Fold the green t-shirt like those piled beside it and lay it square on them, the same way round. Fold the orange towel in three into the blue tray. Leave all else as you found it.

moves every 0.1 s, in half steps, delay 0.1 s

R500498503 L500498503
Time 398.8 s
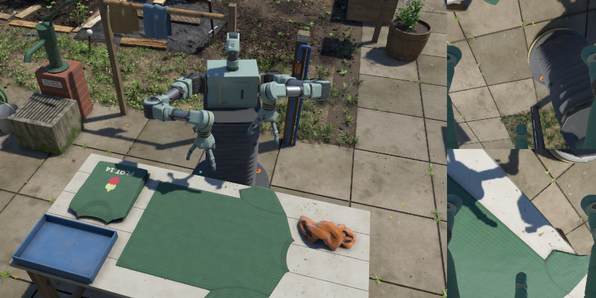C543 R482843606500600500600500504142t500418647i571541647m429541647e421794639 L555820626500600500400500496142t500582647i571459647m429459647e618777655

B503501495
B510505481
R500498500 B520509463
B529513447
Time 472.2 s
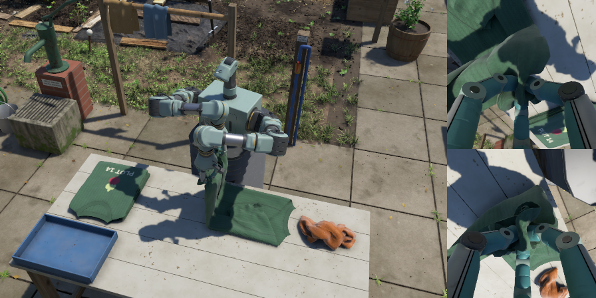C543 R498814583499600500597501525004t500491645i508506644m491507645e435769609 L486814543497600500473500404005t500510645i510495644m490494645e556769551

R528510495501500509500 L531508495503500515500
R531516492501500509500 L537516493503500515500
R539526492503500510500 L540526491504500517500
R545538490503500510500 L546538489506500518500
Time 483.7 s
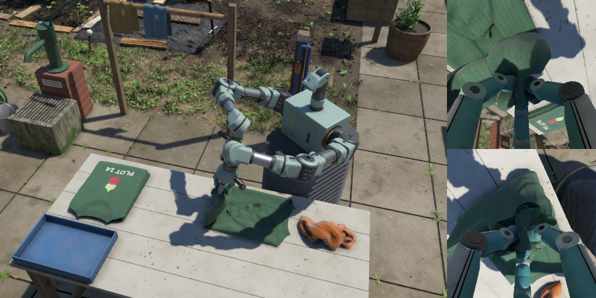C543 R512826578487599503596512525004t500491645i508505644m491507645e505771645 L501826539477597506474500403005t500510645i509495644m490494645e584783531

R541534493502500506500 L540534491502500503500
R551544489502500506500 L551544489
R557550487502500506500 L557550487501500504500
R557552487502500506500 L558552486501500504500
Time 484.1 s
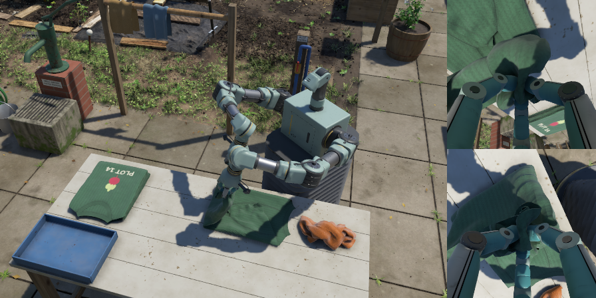C543 R517831577484599504596514525004t500491645i508505644m491507645e506773641 L506831537476597507474500403005t500510645i509495644m490494645e590787525

R556552490502500506500 L558552488501500504500
R555550491500500507500 L556550490502500503500i467519469
R555550491500500507500 L554550489501500504500
R554550489500500507500 L554550489
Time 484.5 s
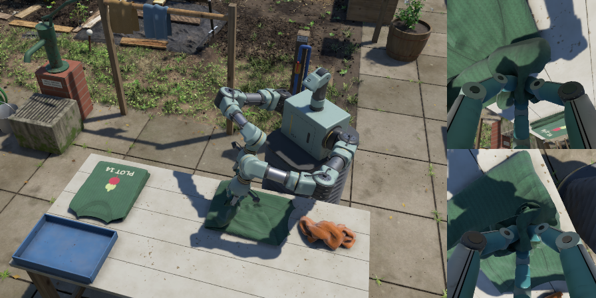C543 R526840574480598506595518526004t500491645i508505644m491507645e508778634 L516840534473596507474500403005t500510645i509495644m490494645e600793516

R552550487503500508500 L554550489501500504500
R552552487503500508500 L554552489
R554552489503500508500 L552552487502502503500
R554552489500500507500 L552552487502502503500
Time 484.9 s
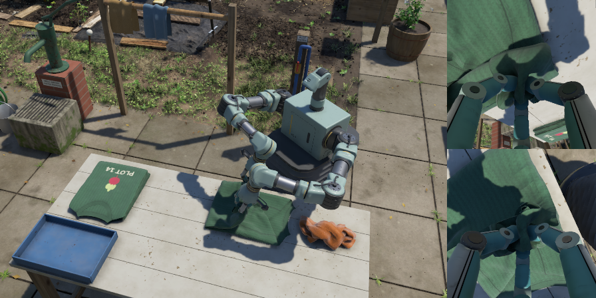C543 R535849572476597507594522526004t500491645i508505644m491507645e512782626 L524849532471595507474500403005t500510645i509495644m490494645e609800510

R552550490500498507500 L551548489
R549546490500500507500 L549546490500500503500
R546544489502500506500 L545542490500500503500
R544540489501500504500 L543540492
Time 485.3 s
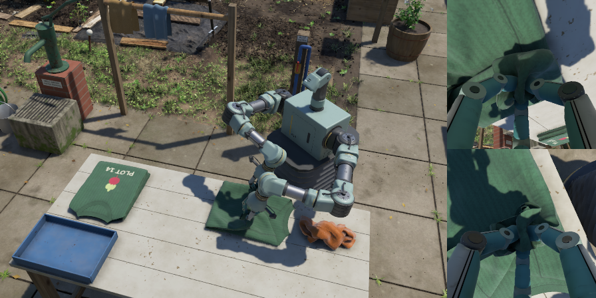C543 R543857569472596508593525526004t500491645i508505644m491507645e517787618 L533857529470595509473500404005t500510645i509495644m490494645e618806506

R542538490501500504500 L543538492501500502500
R541536493 L543536492
R541534493501500504500 L540534491501500502500
R539532492 L539532492500500503500
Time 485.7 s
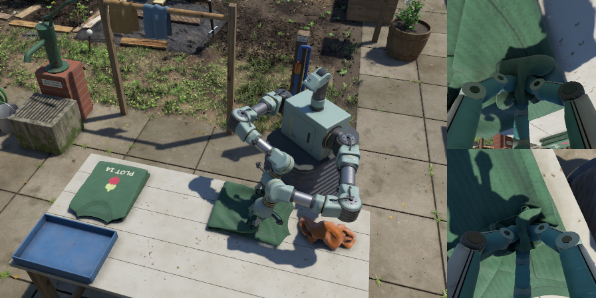C543 R550864567469595509592528526004t500491645i508505644m491507645e522791612 L540865527468594509474500404005t500510645i509495644m490494645e626811504

R534528493 L534528493
R527522496500500503500 L527522496
R519516499 L519514499
R510508500
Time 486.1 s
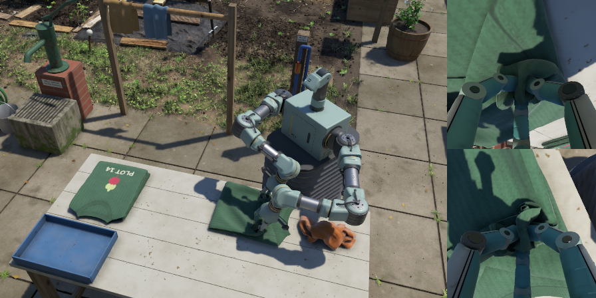C543 R556870565468594509592529527004t500491645i508505644m491507645e527795608 L545870525467594509473500404005t500510645i509495644m490494645e633814503

L506502501
hold
L501498502
hold
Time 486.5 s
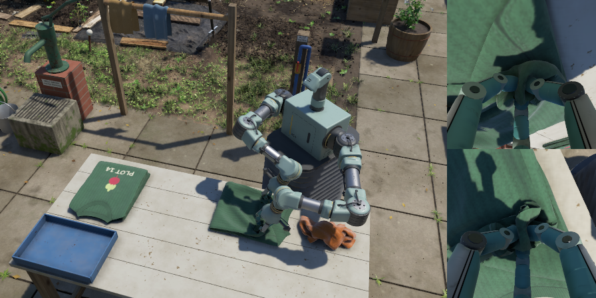C543 R557871565467594509592530527004t500491645i508505644m491507645e528796607 L547871525467594509474500404005t500510645i509495644m490494645e634815503

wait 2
Ri467480469m533479468 Lt500473481i467519470m534520468
R502498503500500497500t500517488i478487481m523485480 Lt500484489i478513482m523514480
R502498503499500496500t500492498i502501497m498499496 L501496502498500497500t500508499i502499497m499500496
R502498503498500494500t500474501i521512502m479510501 L503496500498500494500t500525502i520488502m480489501
R502496503497500492500t500472502i525515503m476513502 L502496499497500492500t500527502i524485503m477486502
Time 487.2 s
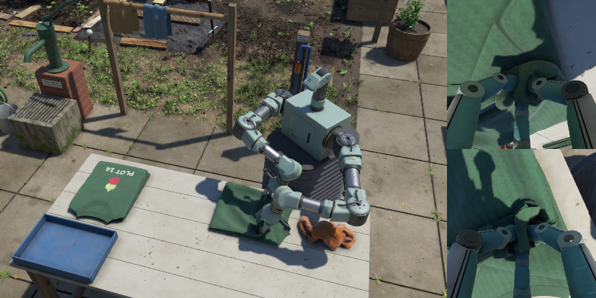C543 R558871565468594509592528527009t500486644i510505643m489507644e528796607 L547871525468594509474500404011t500515644i512494643m489494643e634815503

R503496505497500490500t500477502i523513503m478512503 L502496499499500491500t500520502i522486503m478487503
R503496505497500490500t500492501i510506501m491505501 L502496499497500490500t500507500i509494501m490494501
R506496505496500488500t500500501i502501500 L504494499496500488500t500501500i502499500m498498500
R506496505496500488500t500502500i497499500m503498500 L504494499496500488500t500499500i498501500m502501500
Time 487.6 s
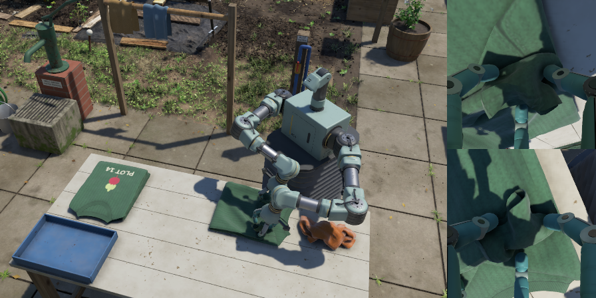C543 R558871565473596507593524526061t500461647i533519646m467519647e525797608 L547871524473596508474500404061t500538646i533481646m467481646e632813504

R505496504497500485500t500510497i487493496m513492496 L504494499495500486500t500493499i490506498m510506498
R505496504497500485500t500517495i479488492m522488492 L503496498497500485500t500486497i483510495m517510495
R505496504498500487500t500512497i485491495m515492495 L503496498497500485500t500486496i483510494m517510494
R506496505496500488500t500505500i495497500m505497500 L503496498498498487500t500492499i491505498m509505498
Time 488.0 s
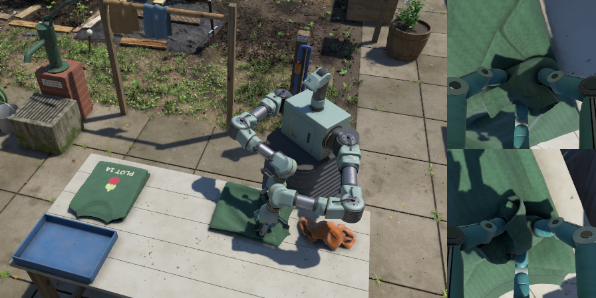C543 R559871565481598505595517526029t500474643i518510642m483510642e522800610 L548871523481598505473500404035t500528644i521488643m479488643e628811504

R505496504496500488500i501501503m498501503 L504494499496498488500i499501501m502501501
R505496504496500488500t500499502i503502503m497502503 L504494499496500488500t500500502i503499503m498499503
R503496505496500488500i502501502m498501502 L504494499496500488500i503498502m498499502
R503496505497500490500i502501502m498501502 L502496499497500490500t500501501i502499502m498499502
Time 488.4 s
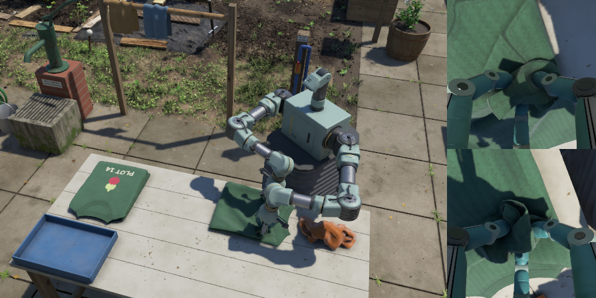C543 R560870565488599504596511526028t500475645i517510644m483510644e519802612 L549870523488599503474500403027t500523645i518490644m483490644e625809505

R503498505499500491500t500499501 L503496500497500492500
R502498503498500494500i501501501 Lt500501501i501499501m498499501
R502498503 L501496502498500497500t500510501i510494501m490494501
Rm499500500 Lt500513501i512493501m487492501
